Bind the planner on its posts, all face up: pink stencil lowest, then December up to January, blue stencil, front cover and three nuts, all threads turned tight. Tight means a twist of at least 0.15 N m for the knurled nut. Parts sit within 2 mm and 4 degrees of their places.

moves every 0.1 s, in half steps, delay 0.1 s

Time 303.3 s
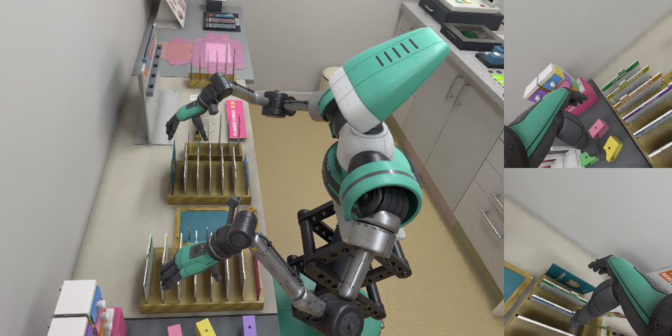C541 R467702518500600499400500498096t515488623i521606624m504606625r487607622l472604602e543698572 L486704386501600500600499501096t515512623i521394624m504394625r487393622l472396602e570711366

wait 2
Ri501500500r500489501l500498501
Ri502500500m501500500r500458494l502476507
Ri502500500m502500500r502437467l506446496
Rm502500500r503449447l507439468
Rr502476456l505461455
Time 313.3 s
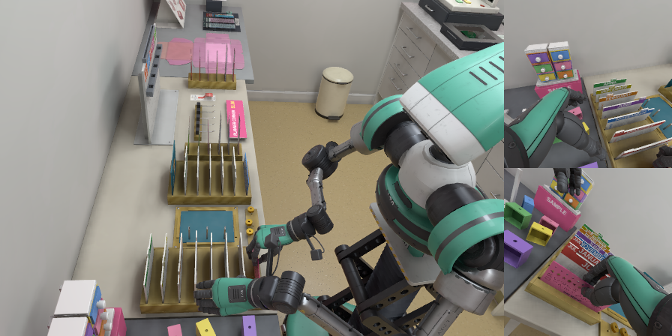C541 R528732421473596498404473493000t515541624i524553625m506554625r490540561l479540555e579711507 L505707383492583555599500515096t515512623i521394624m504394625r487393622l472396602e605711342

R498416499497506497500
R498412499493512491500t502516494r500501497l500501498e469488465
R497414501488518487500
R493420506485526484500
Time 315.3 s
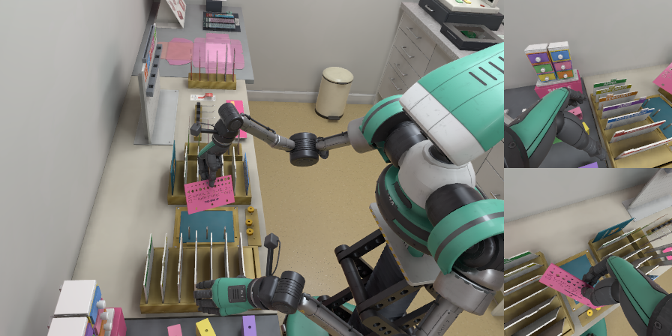C541 R489704468513583445447552567000t515541624i524553625m506554625r490542556l478542551e563696507 L505707383491583555599500515096t515512623i521394624m504394625r487393622l472396602e605711342

R497520507484528481500e498486523
R501536503484528481500e504494523
R501554503484528481500e510500523
R500564504484528481500e515504523
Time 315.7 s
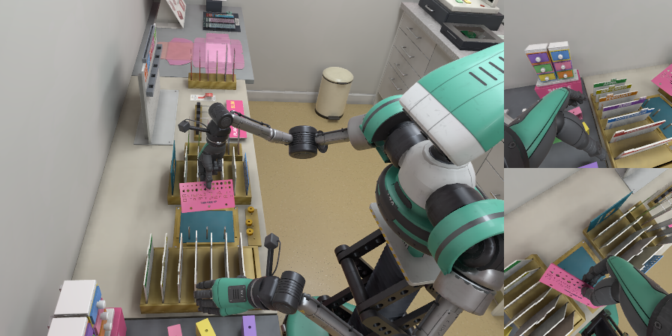C541 R488711468511573433471567568000t515541624i524553625m506554625r490542556l478542551e563694512 L505707383491583555599500515096t515512623i521394624m504394625r487393622l472396602e605711342

R500564504484528481500e513502522
R501560503484526481500e512506513
R502542501488520487500
R502524501494512493500
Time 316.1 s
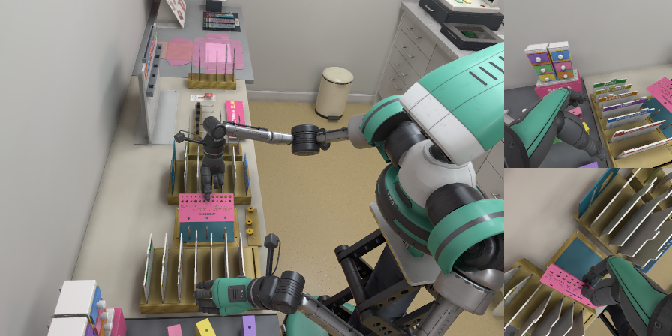C541 R488723468507564423493577563000t515541624i524553625m506554625r490542556l478542551e566695514 L505707383491583555599500515096t515512623i521394624m504394625r487393622l472396602e605711342

R502510501497504497500t503516494r500501500
hold
R500498500500500500500
hold
R500500500
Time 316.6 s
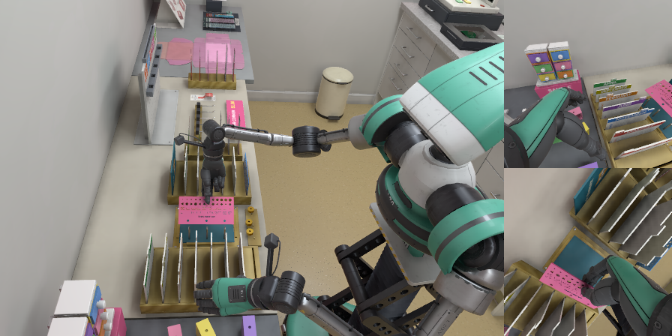C541 R488725468506563422495578563000t515541624i524553625m506554625r490543556l478542551e566696514 L505707383492583555599500515096t515512623i521394624m504394625r487393622l472396602e605711342

R500508500
R500518500501500498500
R502536501501502498500
R501548503501502498500
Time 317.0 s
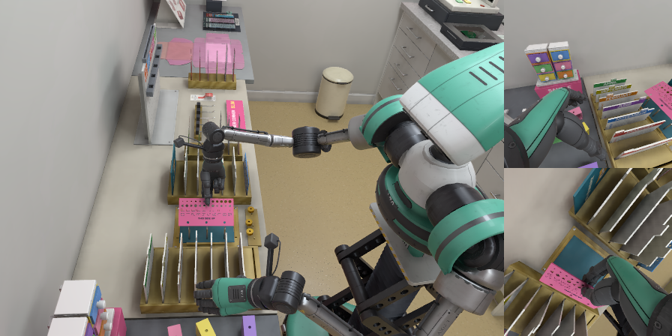C541 R488729469506563423496578563000t515541624i524553625m506554625r490543556l478542551e567697514 L505707383491583555599500515096t515512623i521394624m504394625r487393622l472396602e605711342

R502548507499502497500
R499536508
R500520506
R502506501503500499500
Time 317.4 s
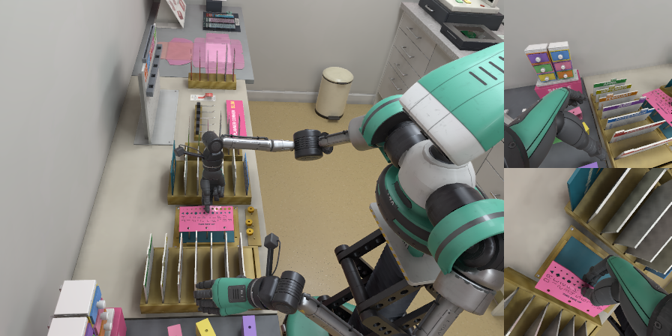C541 R488737470506562422498578562000t515541624i524553625m506554625r490543556l478542551e568699513 L505707383492583555599500515096t515512623i521394624m504394625r487393622l472396602e605711342

hold
R500498500500500500500
hold
R500500504
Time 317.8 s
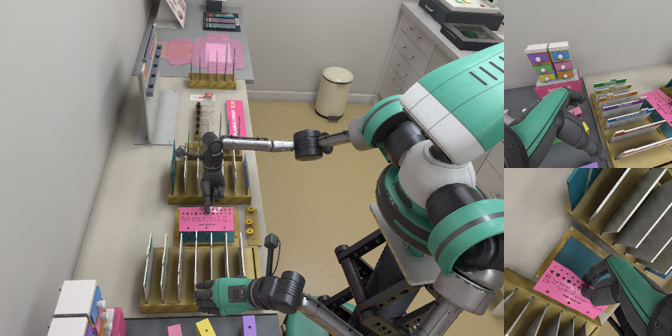C541 R488737470507563422498578563000t515541624i524553625m506554625r490543556l478542551e568699513 L505707383491583555599500515096t515512623i521394624m504394625r487393622l472396602e605711342

R503500508
R503500508
R502500507
R499504504
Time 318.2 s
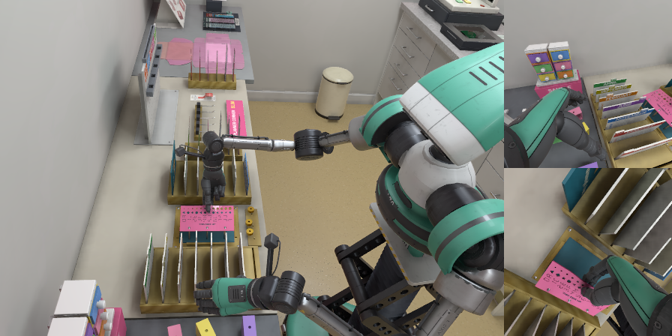C541 R489737471506563422498578563000t515541624i524553625m506554625r490543556l478542551e568699514 L505707383491583555599500515096t515512623i521394624m504394625r487393622l472396602e605711342

R499510502
hold
hold
hold
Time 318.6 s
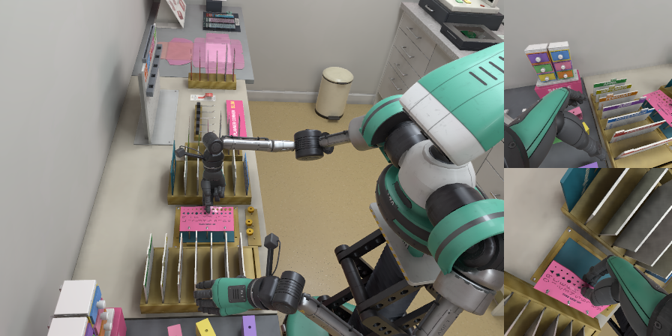C541 R489739471507563422498578563000t515541624i524553625m506554625r490543556l478542551e569699514 L505707383492583555599500515096t515512623i521394624m504394625r487393622l472396602e605711342

hold
R500510500
R500522500t502512495i498493497m499494497
R500534500t501504499i499498499m500498499
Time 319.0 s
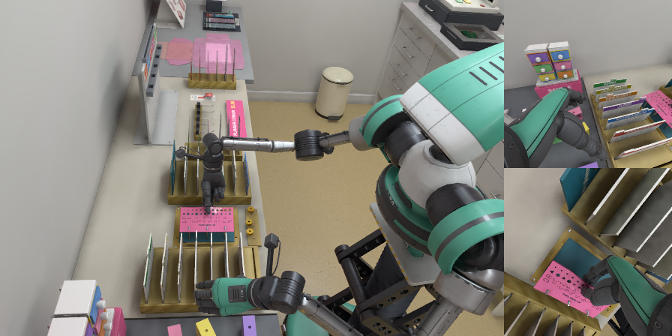C541 R489741471507563422498578563000t515541624i524553625m506554625r490543556l478542551e569700514 L505707383491583555599500515096t515512623i521394624m504394625r487393622l472396602e605711342

R500538500t500499500i500501500m500501500
R500528500t500499500i500502500m500502500
R500512500504500501500t500498500i500502500m500502500
R500502504513500501500t500498500i500502500m500502500
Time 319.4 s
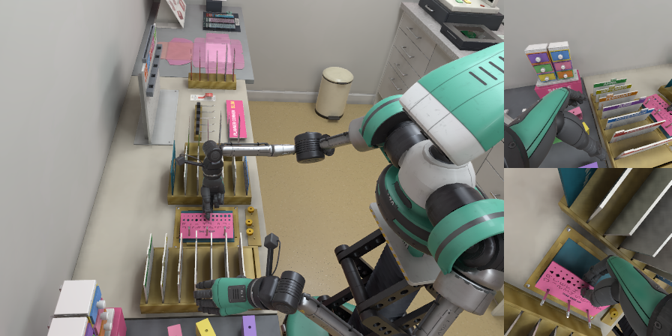C541 R488747471507563423498577563002t515539624i524555626m506556625r490543556l478542551e569701513 L505707383492583555599500515096t515512623i521394624m504394625r487393622l472396602e605711342

R501496509523500502500t500494500i500506500m500505500r500499501l500499501
R499492515531498503500i500505500r500500503l501498504
R498490516536494505500m500503500r500498506l500499503
R498490516531486509500r500499503l501498505
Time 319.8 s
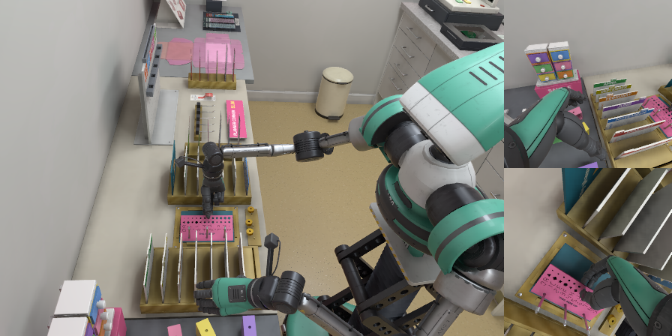C541 R488747475506579439495562579012t515533624i524560625m506561625r490542559l478541554e568699512 L505707383491583555599500515096t515512623i521394624m504394625r487393622l472396602e605711342

R499490513521476512500r500497504l500500503
R499476508516470515500r500498504l500500503
R499460502513468516500l500500502
R501440498511466515500e498478527
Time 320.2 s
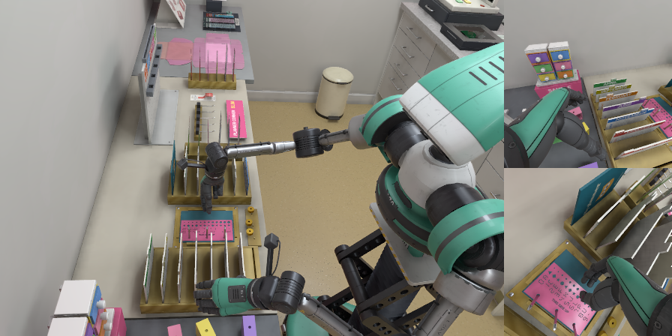C541 R488742477508587452472549583013t515533624i524561626m506561625r490539564l478540558e568697516 L505707383492583555599500515096t515512623i521394624m504394625r487393622l472396602e605711342

R501426498512466513500r500501501e496472528
R501422509512466513500r500501501l500500501
R500424522512466513500r500501501
R499432549512466513500
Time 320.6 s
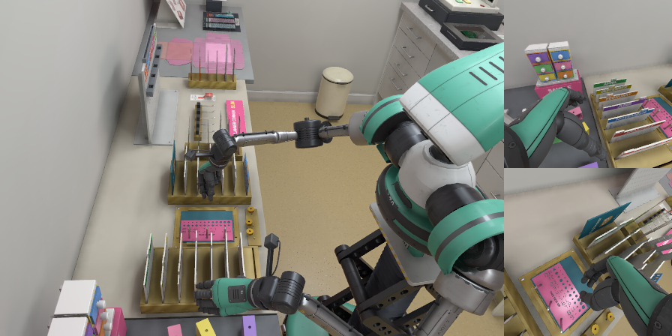C541 R488726480510592463446536576013t515533624i524561626m506561625r490540566l478540559e568691523 L505707383492583555599500515096t515512623i521394624m504394625r487393622l472396602e605711342

R497442576510466514500l501499501
R497462593510466514500
R498482600511466515500
R498494602511466515500
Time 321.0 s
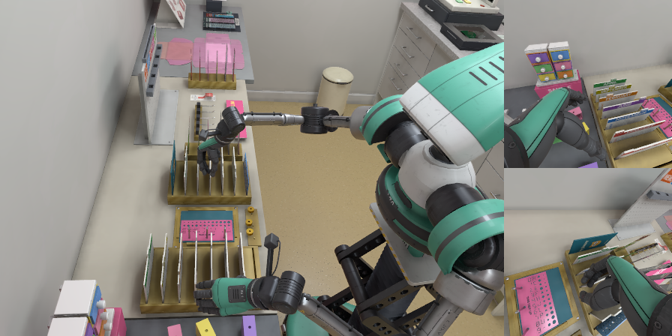C541 R487717499508596473425523562013t515533624i524561626m506561625r490540566l479539560e576685537 L505707383492583555599500515096t515512623i521394624m504394625r487393622l472396602e605711342

R497496599512466513500
R498498585512468513500e549458551
R498498568511468515500
R500500539511466515500
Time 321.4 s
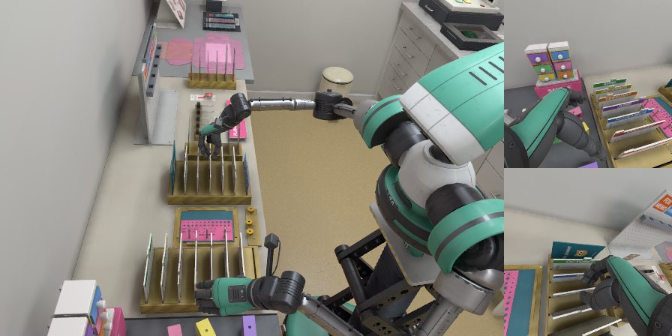C541 R486717518503599484410509542013t515533624i524561626m506561625r490540566l479539560e587676548 L505707383492583555599500515096t515512623i521394624m504394625r487393622l472396602e605711342

R503500516511466515500
R501500503511466515500
R503500499511466515500
R503502497511466515500
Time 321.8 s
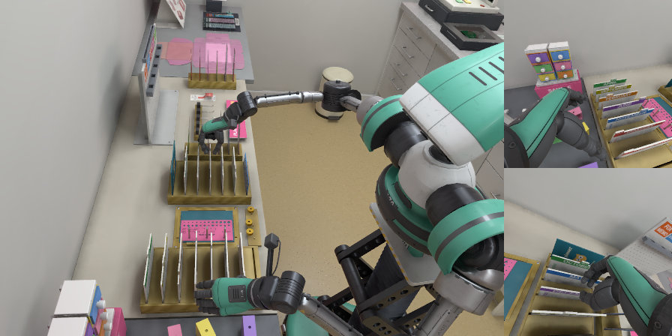C541 R486717521494600493402496517013t515533624i524561626m506561625r490540566l479539560e593671552 L505707383491583555599500515096t515512623i521394624m504394625r487393622l472396602e605711342

R503504499511468515500
R503512499510472512500
R503516499509476510500
R501514498504486506500
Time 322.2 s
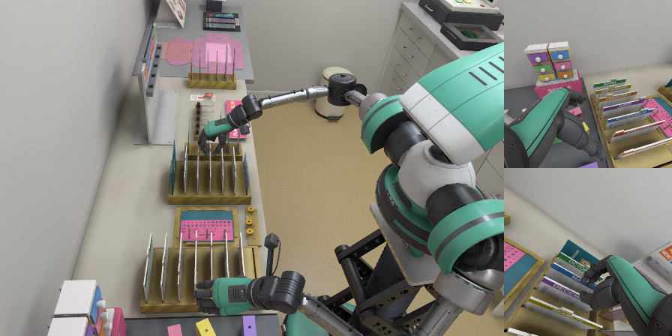C541 R487719521486599499401486495013t515533624i524561626m506561625r490540566l479539560e597666554 L505707383491583555599500515096t515512623i521394624m504394625r487393622l472396602e605711342

R500508500
hold
R500500500500500500500
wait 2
R500510500
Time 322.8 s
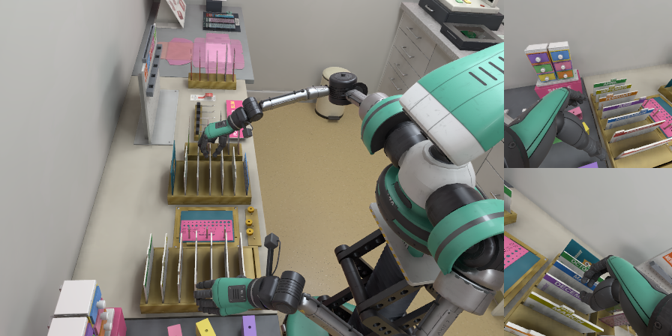C541 R486720521485599499401485493013t515533624i524561626m506561625r490540566l479539560e597666554 L505707383491583555599500515096t515512623i521394624m504394625r487393622l472396602e605711342

R499522502
R499536502
R499542504t500503500i500497500m500498500
R499538504t500505500i500494500m500496500
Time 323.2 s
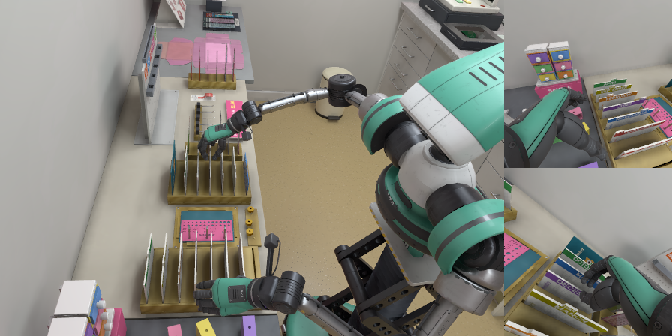C541 R486726521485599499401485493013t515533624i524561626m506561625r490540566l479539560e596669553 L505707383491583555599500515096t515512623i521394624m504394625r487393622l472396602e605711342

R499528502m500496500
R500514500t500505500i500494500m500496500
R500504500t500504500i500494500m500496500
Ri499496500m500496500
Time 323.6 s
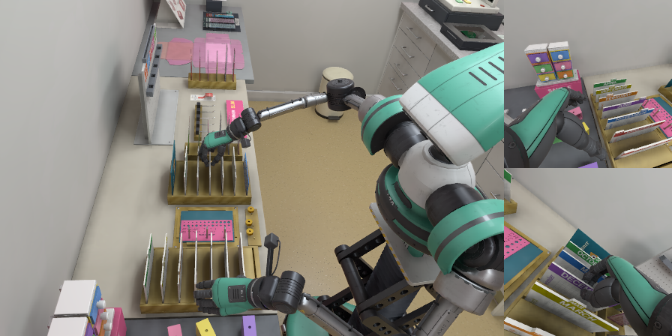C541 R486731521485599499401485493002t515538625i524555626m506556625r490540566l479539560e596671553 L505707383492583555599500515096t515512623i521394624m504394625r487393622l472396602e605711342

Rt500499500i499499499m500495500
Rt500505498i498494498m500499499
Rt501514495i499493497m500498498r500500498l500500498
R500498500t502521492i499493497m499496497r500500497
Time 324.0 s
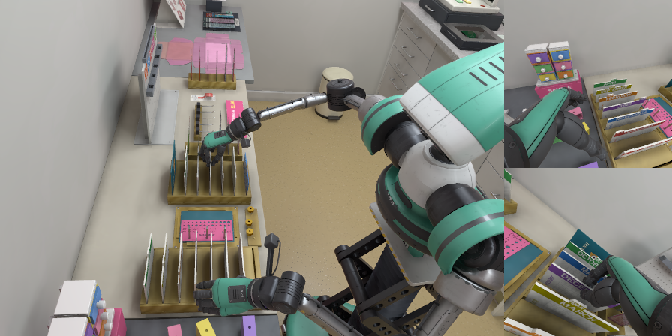C541 R486731521485599499401485493000t515537625i523551626m506553625r490540566l479539560e596671553 L505707383491583555599500515096t515512623i521394624m504394625r487393622l472396602e605711342

R500492500t502522492i498493497m499494497l501500497
R500474500r500500497
R500450500t502520493m500496498r500500497l501501497
R502428501500500500500i498492497
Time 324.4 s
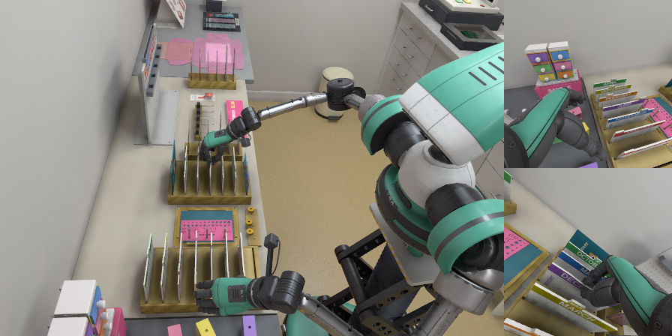C541 R486728521485599499401485493000t514538625i524551626m506552624r490540562l479539557e596669553 L505707383492583555599500515096t515512623i521394624m504394625r487393622l472396602e605711342

R502412501499502497500r500500497l500500498
R500406500494510493500i498493497m500495497l500500498
R499412497490520488500i498495498m499493497r500501497l500500498
R498424495487526484500
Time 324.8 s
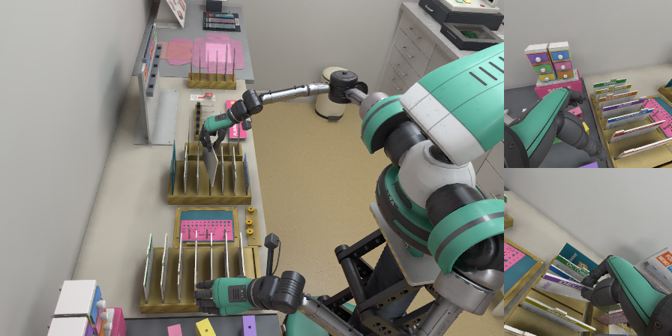C541 R486709521488599497401488499000t513538625i523549625m507554625r491540559l479540554e595665554 L505707383491583555599500515096t515512623i521394624m504394625r487393622l472396602e605711342

R497438486484528481500t504520492i499495498m499493496l500501498
R498460465484530481500r499501498
R500480442486530482500
R502494426486530482500
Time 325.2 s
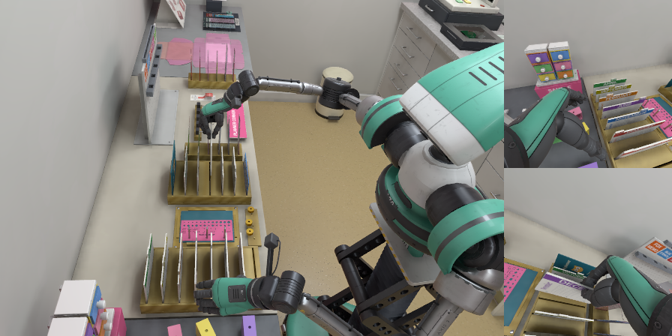C541 R486698516499599486402502521000t513538625i524549625m506554624r490541557l479541551e586672548 L505707383491583555599500515096t515512623i521394624m504394625r487393622l472396602e605711342

R503498418484530481500r500502499l500501499
R502500415484530481500
R502500417486530482500
R502500417486530482500e449512449
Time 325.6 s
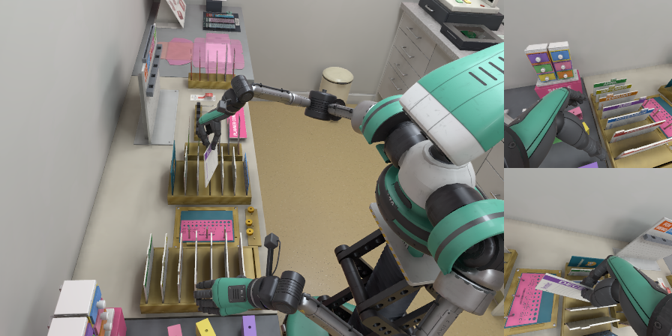C541 R487697497509596473411520541000t513538625i524549625m506554624r490543556l478542551e573679537 L505707383491583555599500515096t515512623i521394624m504394625r487393622l472396602e605711342

R503502418484530481500
R505500420484530481500
R502500428484530481500
R501500447484530481500t505520492i499496498m499492496e471500459
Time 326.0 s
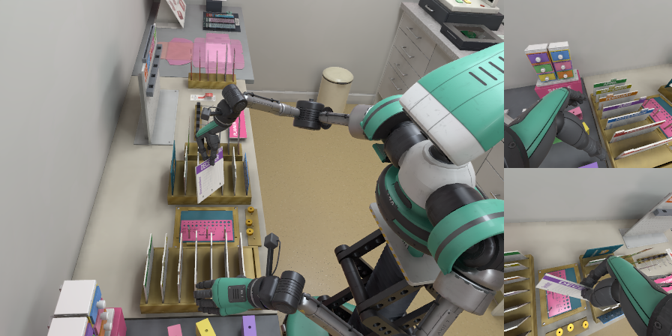C541 R488697481514591461424535555000t513538625i524549625m506554624r490543555l478542550e566680529 L505707383491583555599500515096t515512623i521394624m504394625r487393622l472396602e605711342

R501502468486530482500e483488483
R502502490486530482500e491478501
R502506501484528481500e496476509
R500514504484530481500e502484511
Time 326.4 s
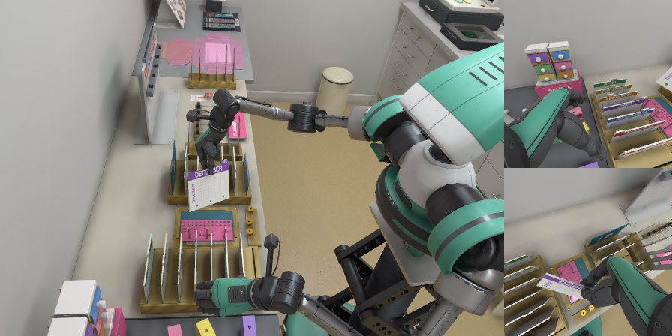C541 R488698472516582445447554566000t514538625i524549625m505554624r490543555l478542550e561677524 L505707383492583555599500515096t515512623i521394624m504394625r487393622l472396602e605711342

R500530504484530481500e504502506
R501548503484530481500
R501564503483530483500
R501570503483530483500
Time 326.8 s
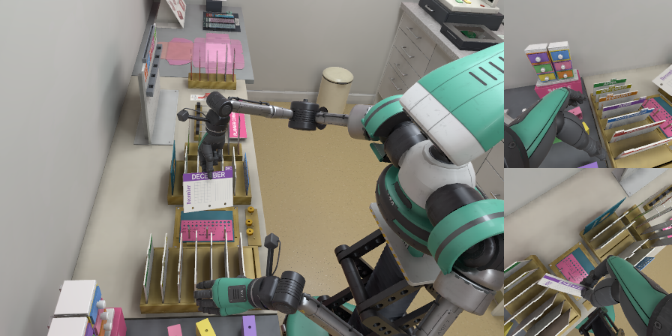C541 R488705472513573432472568568000t514538625i524549625m505554624r490543555l478542550e563680525 L505707383492583555599500515096t515512623i521394624m504394625r487393622l472396602e605711342

R503566503486528482500
R501552503489522485500
R501534503493516491500
R502516501497508497500
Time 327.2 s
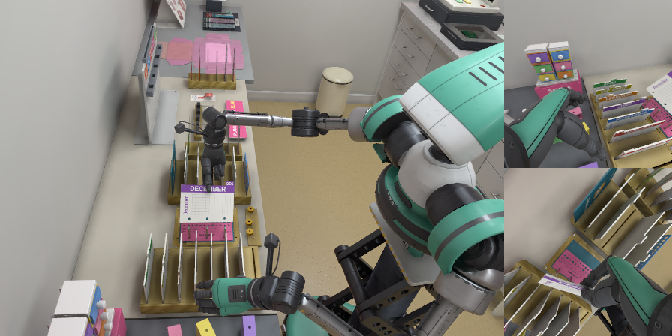C541 R488718472507564423493577563000t514538625i524549625m505554624r490543555l478542550e565685524 L505707383491583555599500515096t515512623i521394624m504394625r487393622l472396602e605711342

hold
R500498500500500500500
hold
R500502500
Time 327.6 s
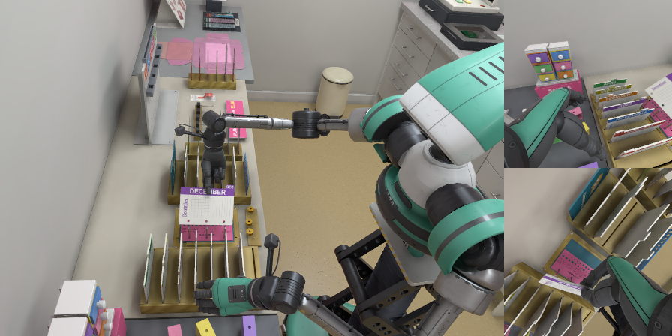C541 R488719472506563423495578563000t514538625i524549625m505554624r490543555l478542550e565685524 L505707383491583555599500515096t515512623i521394624m504394625r487393622l472396602e605711342

R501510498500504496500
R500520496502510490500
R498536499503514486500t506521492i498497499
R497548507502516484500
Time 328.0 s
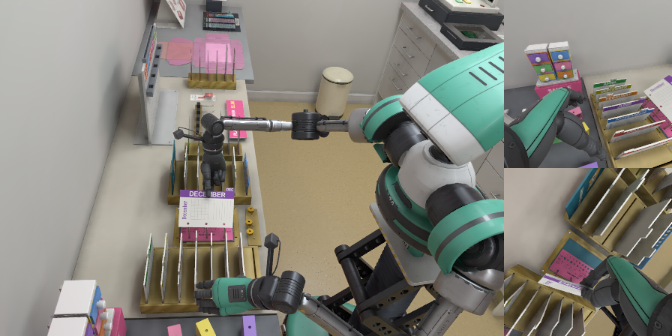C541 R488724472505563423504577564000t514538625i524550625m505554624r490543555l478542550e564686522 L505707383491583555599500515096t515512623i521394624m504394625r487393622l472396602e605711342

R499548515500512489500
R499540519501506496500i499494497
R499534519
R499530515500500500500
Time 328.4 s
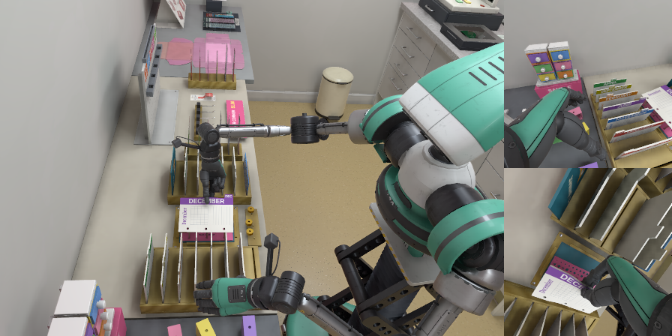C541 R487733476504564423512576564000t514539625i524551626m505554624r490543555l478542550e565689521 L505707383491583555599500515096t515512623i521394624m504394625r487393622l472396602e605711342

R500526511
R499518508
R499508504
hold
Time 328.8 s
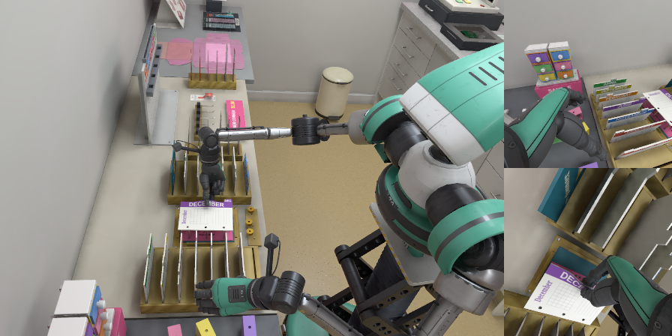C541 R487738477505563423512576563000t514539625i525550626m505554624r490543555l478542550e565689520 L505707383492583555599500515096t515512623i521394624m504394625r487393622l472396602e605711342

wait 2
R500500500
R501500503500498500500
R502500505500496500500
R502498505500496500500
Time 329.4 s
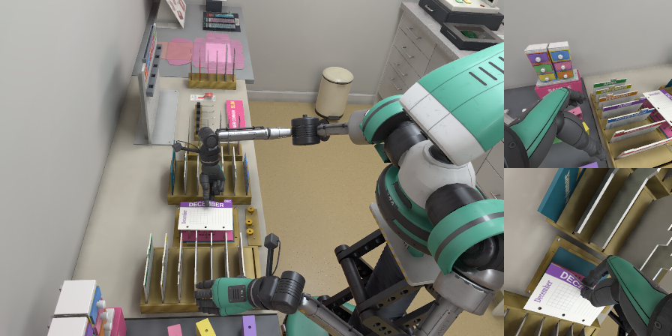C541 R487738477505563423512576563000t515539625i525550626m505554624r490543555l478542550e565689521 L505707383492583555599500515096t515512623i521394624m504394625r487393622l472396602e605711342

R502498505
R500500504500498500500
R500504504
R499506502
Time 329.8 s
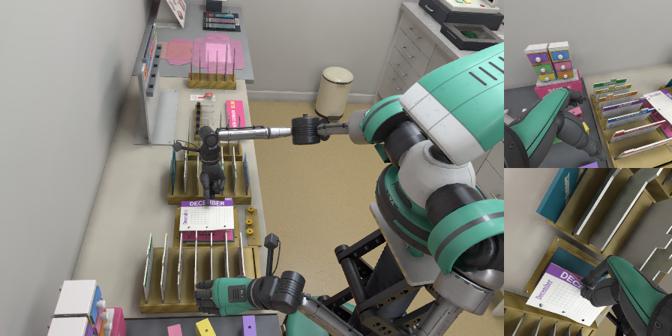C541 R488738479507563423510577564000t515539625i525550626m505554624r490543555l478542550e565689521 L505707383491583555599500515096t515512623i521394624m504394625r487393622l472396602e605711342

hold
hold
Rt504521492
hold
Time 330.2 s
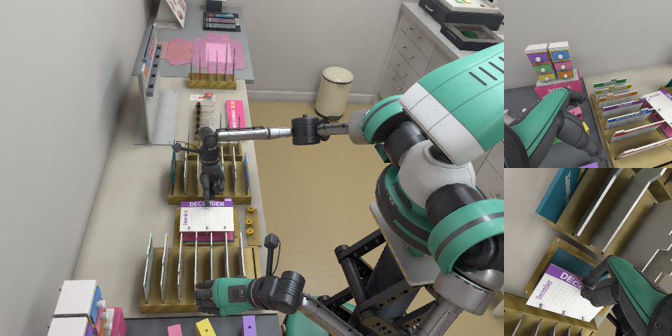C541 R488739479507563423510577564000t515539625i525550626m505553624r490543555l478542550e565689521 L505707383491583555599500515096t515512623i521394624m504394625r487393622l472396602e605711342

R502504501
R502514501
R500526500t502511496i499498499m500496498
R501536498t501500500i500501500m500499500
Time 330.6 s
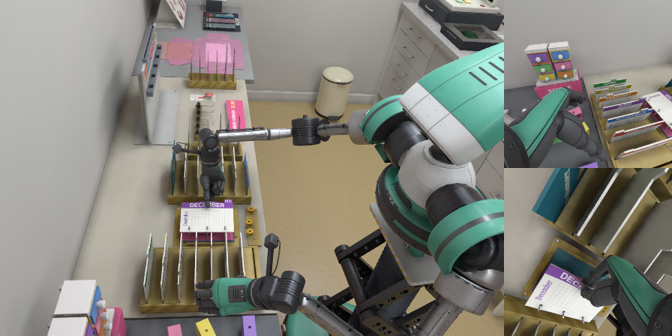C541 R488742479507563423510576564000t514538625i524550626m505554624r490543555l478542550e565690520 L505707383491583555599500515096t515512623i521394624m504394625r487393622l472396602e605711342

R501534498t500499500m500501500
R500520500502500501500t500499500i500502501m500502500
R499504502508500501500t500499500i500504501m500503500
R500496506521500501500t501499500i501506502m500503500e495488502
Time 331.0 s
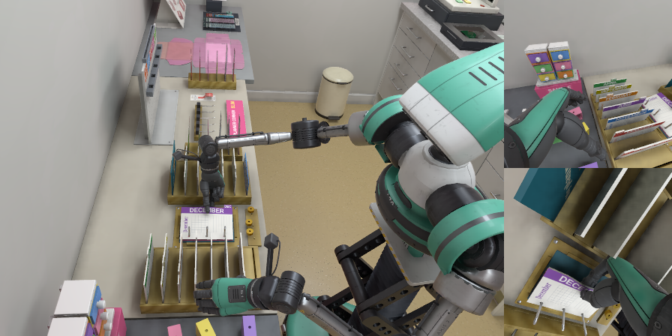C541 R488747479507565424510575566003t514535625i524551626m505556624r490543555l478542550e565691519 L505707383492583555599500515096t515512623i521394624m504394625r487393622l472396602e605711342

R499492513531500503500t501495499i501511500m500507500r500498504l500499503
R499492519535496505500i501514500m501505501
R498492516531488508500t501498500i499508499m501503501r500498507l501498506
R499492515524480511500t500501500i499502499m501500501r500500504l500499503
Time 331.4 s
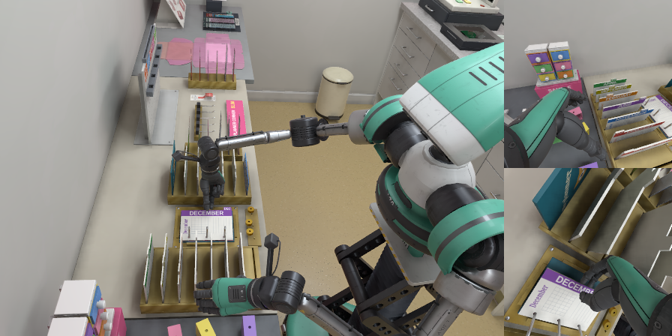C541 R487746483507581442504558582016t515531624i524563626m506562625r490541560l478540554e564689519 L505707383491583555599500515096t515512623i521394624m504394625r487393622l472396602e605711342

R499482508517472513500r500500504
R500464504512468513500r500500502l500500502
R500446500511466515500i500499500r500500502
R501432498511464515500r500500502
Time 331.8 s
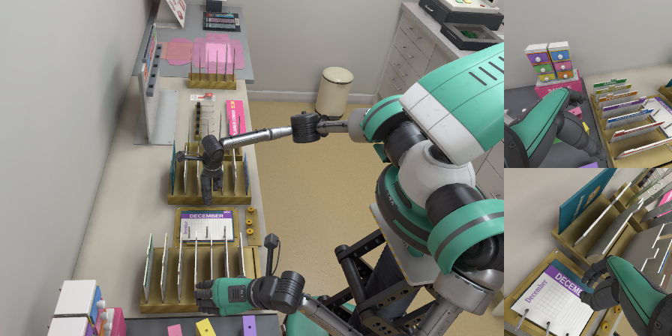C541 R487739485509588454479547586014t515533624i524561625m506561626r490541564l478540557e565686524 L505707383492583555599500515096t515512623i521394624m504394625r487393622l472396602e605711342

R502424488510464512500l501500502
R502420477510466512500r500499501e493470512
R506428455510466514500r500499501
R509440426510466514500
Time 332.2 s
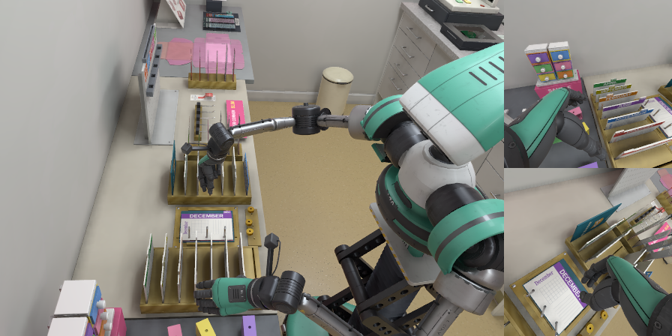C541 R488722480511593464452537580013t515533624i524561625m506561626r490540566l479540559e564681526 L505707383491583555599500515096t515512623i521394624m504394625r487393622l472396602e605711342

R510460405510466512500
R511478397512466513500
R513494394511466515500
R513498394510466514500e477502455
